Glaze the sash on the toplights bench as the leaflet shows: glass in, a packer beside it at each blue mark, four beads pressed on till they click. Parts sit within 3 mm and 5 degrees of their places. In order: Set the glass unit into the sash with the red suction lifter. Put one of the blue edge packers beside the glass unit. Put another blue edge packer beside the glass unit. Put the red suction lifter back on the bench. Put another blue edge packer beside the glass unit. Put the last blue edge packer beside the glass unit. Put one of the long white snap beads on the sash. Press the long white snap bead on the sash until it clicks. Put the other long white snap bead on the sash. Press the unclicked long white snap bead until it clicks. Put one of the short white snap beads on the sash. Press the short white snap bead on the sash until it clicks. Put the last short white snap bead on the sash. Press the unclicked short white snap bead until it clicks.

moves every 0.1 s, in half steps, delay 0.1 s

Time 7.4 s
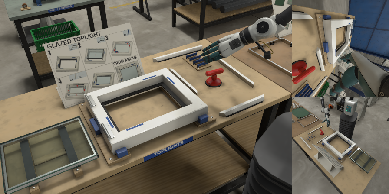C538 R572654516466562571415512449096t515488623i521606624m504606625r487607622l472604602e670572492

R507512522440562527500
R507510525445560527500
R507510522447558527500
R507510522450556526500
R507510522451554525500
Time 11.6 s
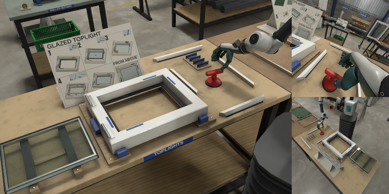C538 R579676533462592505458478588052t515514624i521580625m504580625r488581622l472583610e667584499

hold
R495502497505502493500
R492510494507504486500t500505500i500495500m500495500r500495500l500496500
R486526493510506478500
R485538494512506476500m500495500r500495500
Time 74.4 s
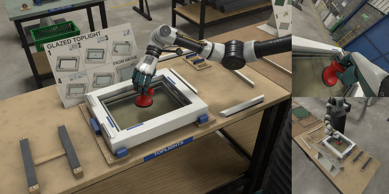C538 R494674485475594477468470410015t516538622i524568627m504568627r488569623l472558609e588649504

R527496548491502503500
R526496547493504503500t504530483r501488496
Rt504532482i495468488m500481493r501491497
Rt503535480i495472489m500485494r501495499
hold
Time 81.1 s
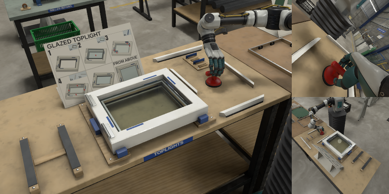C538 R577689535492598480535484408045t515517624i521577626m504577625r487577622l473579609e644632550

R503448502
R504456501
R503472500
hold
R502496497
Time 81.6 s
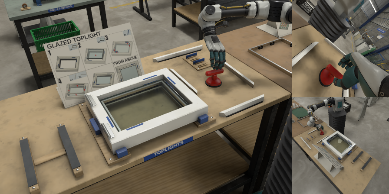C538 R577680536492598480535484408045t515517624i521577626m504577625r487577622l473579609e645623552

R502496497
hold
Ri500501500m500499500
Rt500493501i499508501m500491497r501494498l500498500
Rt499483501i496519501m500475480r501478488l502484497
Rt500475499i495525498m501468459r502466468l506464481
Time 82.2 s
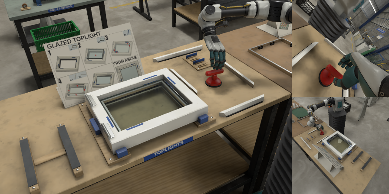C538 R577680536492598480535484408046t515516625i521578626m504575625r487576621l473579609e645623552

Rt500477498i495521497m502479459r502471452l506463463
Rm502491473r502484461l504477458
Rm501500488l500495471
Rm500499494r500500495l500500486
Rm500500496r500501495
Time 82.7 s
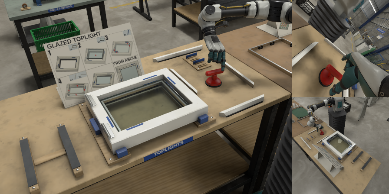C538 R577680536492598480535484408072t515488623i515606624m506544579r490539571l479538565e645623552

Rl501500497
hold
hold
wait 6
R491492513503510502500t500508502i500492502
R477488530509518504500t500510503i500488503m500500499
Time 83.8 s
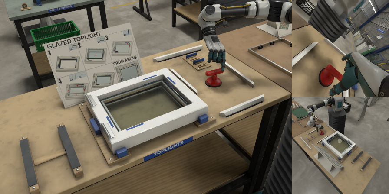C538 R577680536492598480535484408072t515488623i515606624m506544575r490540566l479539560e645623552

R462484547514528507500t500524504i500475504m500500497r500500498l500500498
R454482556516532509500t500507501i500493501m500500499r500500499l500500499
R451480561519536508500t501520501i501481501m500500498r500500498l500500498
R449482559517536507500t501532497i502469496m500500497r500500497l500500498
R452484559516538509500t500497499i500502499m500500501r500500501l500500501
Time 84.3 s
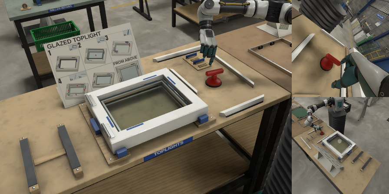C538 R568677548484599493514495401044t515506627i515586627m506544573r490540565l479539558e643624551

R454488556514538507500t499480498i499522498
R458490556513538509500m500500502r500500502
R459494552510540510500t500485498m500500502r500500501
R463496553509540508500m500500501
R465498551507540507500
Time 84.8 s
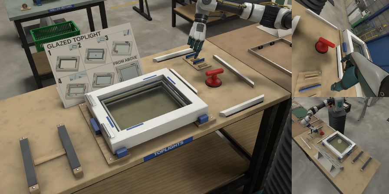C538 R556675564479597510482506402057t515498625i515596626m506544573r490540565l478539559e639630549

R468498546504540508500
R472496544503540507500
R477496540500540507500
R479498537498540506500
R484506533497540505500
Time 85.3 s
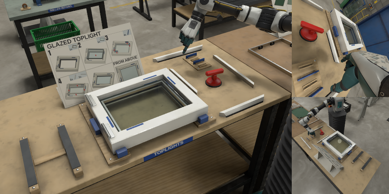C538 R548675576479596519449506414059t515497625i515596626m506544574r490540566l478539559e635633547

R489512529496540502500
R495524525493540500500
R497530522491540499500
R501538520491540499500
R503538517492536497500
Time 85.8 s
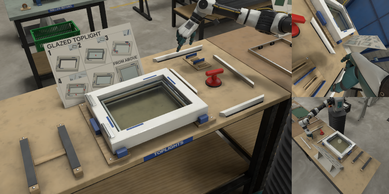C538 R545680584485597520423502436059t515497625i515596626m506544574r490540566l478539559e634635546

R504534512492530497500
R503524507494522498500
R503512502497512500500
hold
hold
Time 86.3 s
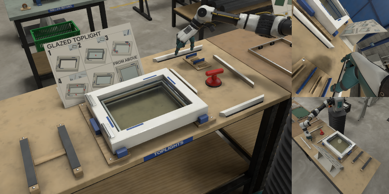C538 R545688588491598517411500455059t515497625i515596626m506544574r490540566l478539559e634639545

hold
R502494497
B499500500
B493497500
B483493500
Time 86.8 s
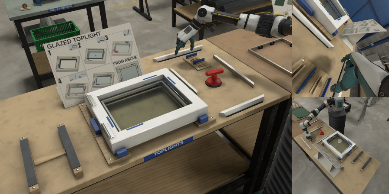C538 R545688588491598517411500455059t515497625i515596626m506544574r490540566l478539559e634639545

B474489500
B471488500
B475489500
B486494500
hold
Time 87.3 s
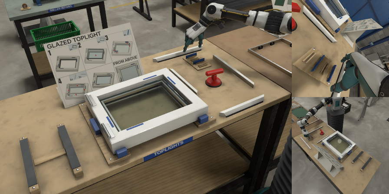C538 R558688596491598517411499455059t515497624i515596626m506544574r490540566l478539559e645638551

hold
hold
hold
hold
hold
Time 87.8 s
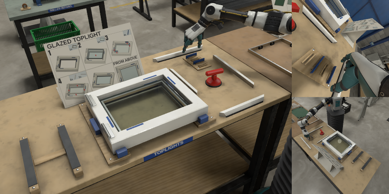C538 R556688594491598517411500455059t515497624i515596626m506544574r490540566l478539559e646639552

hold
hold
hold
hold
hold
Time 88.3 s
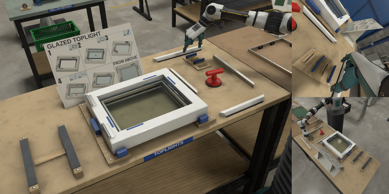C538 R557688595491598517411500455059t515497624i515596626m506544574r490540566l478539559e646639552

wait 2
R503498495t500501500i500499500
R505508496t500503501i500497501
R507520497t500508501i500492501m500500497r500501498l500500498
R506532499t500502500i500498500m500500499r500501500l501500500
R501536498t500505500i500496500m500500498r500500498l501500499
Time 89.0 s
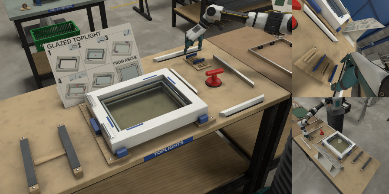C538 R558691595491598517411500455052t515501625i515591626m506544573r490540565l478539558e646639552

R500530497t500505499i500496499m500500502r500500501l500500502
R501520498t499500500i500500499l500500501
R502508497t500504500i500495500m500500499r500500499l500500499
R505502496t500501500i500499500m500500501r500500501l501500500
Rt500507500i500494501m500500498r500500499l500500499
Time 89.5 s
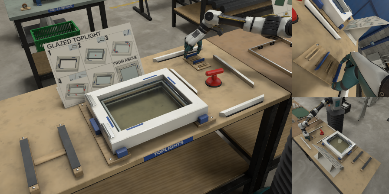C538 R557698595491598517411500455047t515504625i515588626m506544573r490540565l479539559e643643549

Rt500508500i500493500m500500497r500500497l500500497
Rr500500497l501500497
Ri501493500m500500497r500500497
Ri501492500m500500497r500500497l501501498
Rt500508500m500500497l500500498
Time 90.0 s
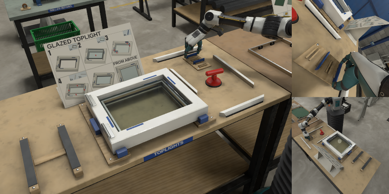C538 R557698595491598517411500455045t515506625i515587626m506544570r490540562l479539556e643643549

Rm500500497r500500497l500500498
Rm500500497r500501497l500500498
hold
R505494496m500500497l500501498
Rt501508500m500501498r499501498
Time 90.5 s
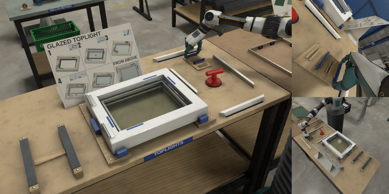C538 R557698595491598517411500455045t515506625i515587626m506544565r491541558l479540553e643643549

hold
hold
R502476490500496500500m500501499r500502499l500501499
R498458479502490501500
R491452457506478502500
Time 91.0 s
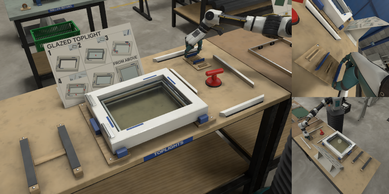C538 R557696594491598517411500454045t515506625i515587626m506545563r490543556l478541551e644642550

R484462435509468504500
R480468423510462507500
R480470420510458507500
R479470422508458506500
R476470422505458506500
